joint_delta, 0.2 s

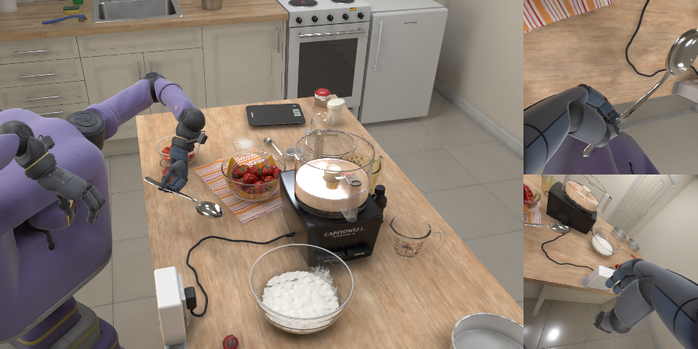R joints 135 24 -82 123 -86 88 -92, 364 -25 261, 0 0 -100, 97 26 0, 44, tips 17 11 106, 26 70 106, 7 70 106. L joints 80 98 -67 131 -48 70 -69, 331 276 138, -7 -98 -18, -8 -17 98, 0, tips 17 -33 105, 26 -45 106, 7 -45 106. Torso joints 297. Camera 1150 -587 948, -42 72 -55, 86 51 0

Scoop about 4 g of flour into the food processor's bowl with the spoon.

R500500500500500500500499t500500500i500499500m500499500 L511437535494467486622500t503478490i500515491m500508496
